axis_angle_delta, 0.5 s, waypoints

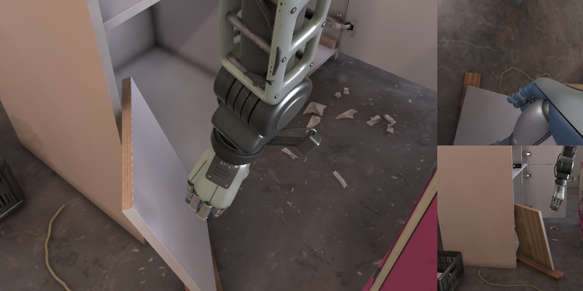R 499 -484 454, -44 -36 -82, 86 10 -50, 65, tips 13 1 105, 17 79 107, 3 78 105, -10 78 102, -23 79 90. Camera 813 -231 1000, -51 -43 -75, -64 76 0

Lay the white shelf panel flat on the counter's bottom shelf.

position: 3.5 -4.3 1.7; rotation: 0.04 -0.67 -0.74 25.1; gripper: 6.1; thumb: 0.0 0.2 0.0; index: 0.1 -0.1 -0.1; middle: 0.0 -0.3 0.0; ring: 0.0 -0.1 0.0; little: 0.0 -0.1 0.1
